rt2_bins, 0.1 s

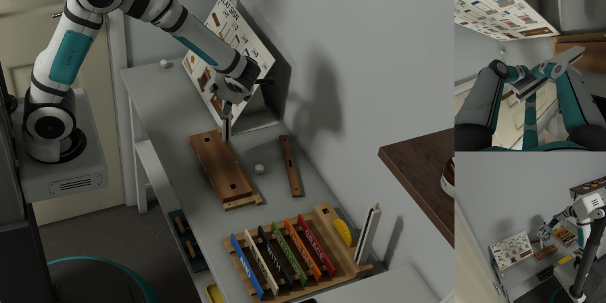R 545 105 266, 12 68 -73, -87 -29 -41, 58, tips 0 -17 146, 17 -5 146, 42 58 147, -12 18 147, -68 -22 147. Base. Camera 55 -1212 1360, 26 68 -69, 95 -32 4

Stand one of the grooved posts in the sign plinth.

0 121 141 128 129 128 142 185 128 128 128 128 128 128 128 128 128 128 128 128 128 128 128 128 128 128
